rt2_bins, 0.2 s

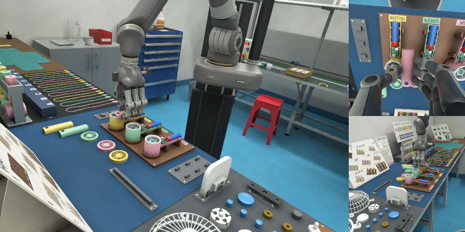R 368 -326 103, 0 -1 -100, 58 82 -1, 24, tips 0 -23 175, 30 24 178, 0 24 178, -30 24 178. Base. Camera 1206 -52 502, -90 -10 -42, -16 98 12

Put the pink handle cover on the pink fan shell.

0 136 163 128 128 128 128 241 128 128 128 128 128 128 128 128 128 128 128 128 128 128 128
